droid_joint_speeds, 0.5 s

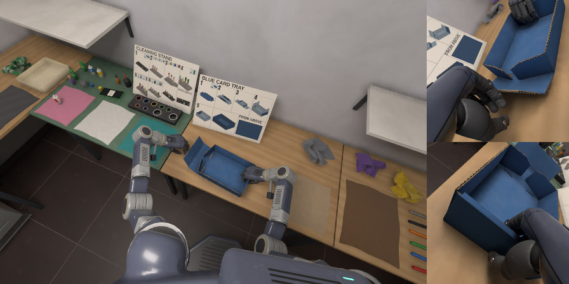R joints -39 28 48 72 20 -87 -84, 479 -31 16, 1 5 -100, 21 98 5, 5, tips 17 42 122, 21 62 124, 4 62 124, -13 62 121, -27 61 109. L joints 52 48 -43 49 79 -88 -90, 532 337 82, 8 -19 -98, -37 91 -21, 10, tips 15 -34 124, 21 -59 125, 4 -60 125, -12 -60 122, -28 -62 110. Torso joints 600. Base. Camera 96 121 1004, 50 7 -86, 21 -98 5

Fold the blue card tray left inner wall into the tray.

[0.00, 0.00, 0.00, 0.00, 0.00, 0.00, 0.00, 1.00, 0.000, 0.000, 0.000, 0.001, -0.003, 0.001, 0.000, 0.000, 0.000, 0.000, 0.000, 0.000, 0.000, 0.000, 0.000, -0.06, 0.02, -0.02, 0.13, 0.01, -0.12, 0.05, 0.82, 0.000, 0.002, 0.000, -0.001, -0.006, -0.001, 0.000, -0.002, 0.000, 0.000, -0.004, 0.000, 0.000, -0.002, 0.000, 0.000, 0.000, 0.000, 0.000]
